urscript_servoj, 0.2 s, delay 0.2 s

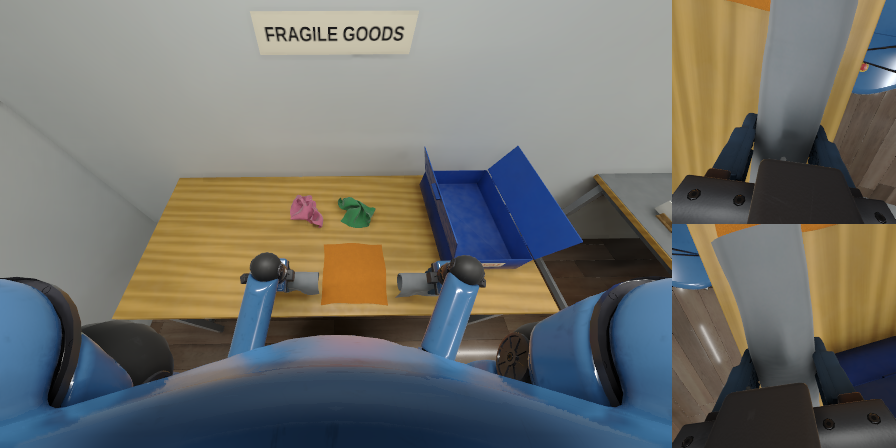R joints 27 -17 126 4 -100 -115, 337 -327 147, 17 -1 -98, 98 -2 17, 56. L joints -10 -19 128 -2 -99 -81, 345 173 148, 17 0 -98, -98 2 -17, 55. Torso joints 790. Base. Head 0 58. Camera 100 0 902, 53 0 -85, 0 -100 0
servoj([0.4664, -0.2900, 2.2004, 0.0706, -1.7502, -2.0027]) # right
rq_move(104) # right
servoj([-0.1827, -0.3310, 2.2344, -0.0284, -1.7291, -1.4125]) # left
rq_move(105) # left
set_torso([0.790])
set_base([0.000, 0.000, 0.0000])
set_head([-0.0013, 1.0111])

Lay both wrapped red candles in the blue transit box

servoj([0.4685, -0.2903, 2.2030, 0.0713, -1.7518, -2.0041]) # right
rq_move(134) # right
servoj([-0.1850, -0.3316, 2.2378, -0.0294, -1.7313, -1.4105]) # left
rq_move(133) # left
set_base([-0.001, -0.106, -0.0075])
